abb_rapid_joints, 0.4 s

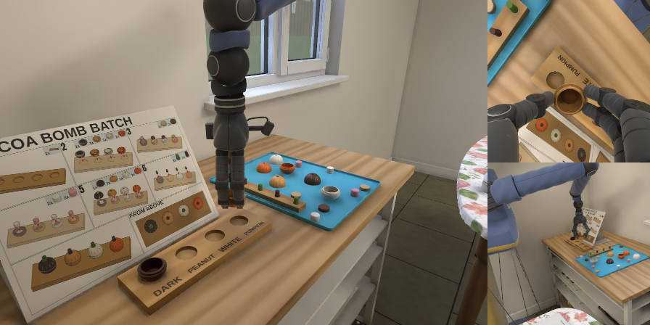R joints 102 5 -116 102 -65 7 44, 665 129 111, 0 -1 -100, -78 62 -1, 43, tips 0 -33 177, 15 32 178, -15 32 178. Torso joints 767. Base. Camera 173 450 415, 76 -54 -37, -58 -81 -1
MoveAbsJ [102.0,5.2,-115.6,101.7,-64.7,6.7,44.0], vmax, fine, tool0;
g_MoveTo 42.7;
Set_thumb [0.0,-33.4,176.5];
Set_index [15.2,31.8,178.0];
Set_middle [-15.2,31.9,178.1];
Set_torso [767.2];
Set_base [0.0,0.0,0.0];

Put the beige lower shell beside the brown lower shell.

MoveAbsJ [101.3,-4.1,-114.9,93.9,-64.2,8.9,36.1], vmax, fine, tool0;
g_MoveTo 27.7;
Set_thumb [0.0,-29.4,176.1];
Set_index [15.2,29.5,177.5];
Set_middle [-15.2,27.9,177.8];
Set_base [0.1,0.1,0.0];
